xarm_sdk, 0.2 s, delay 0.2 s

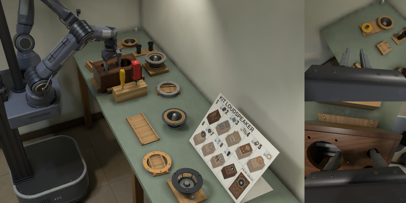R 502 -60 928, 1 0 -100, -98 -19 -1, 76. L 435 241 1017, 42 54 -73, 78 -62 0, 24. Base. Camera -44 -1750 2109, 33 70 -63, 90 -43 0
right.set_servo_cartesian([501.9, -60.4, 928.4, -179.6, 0.0, -79.1])
right.set_gripper_position(588)
left.set_servo_cartesian([435.0, 240.7, 1016.9, -179.8, -43.1, 51.2])
left.set_gripper_position(184)
base.move(0.0, 0.0, 0.0)

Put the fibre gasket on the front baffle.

right.set_servo_cartesian([497.0, -95.6, 993.7, -179.6, -2.4, -80.3])
right.set_gripper_position(297)
left.set_servo_cartesian([434.9, 240.7, 1017.0, -179.7, -43.2, 51.2])
base.move(0.0, 0.1, 0.0)
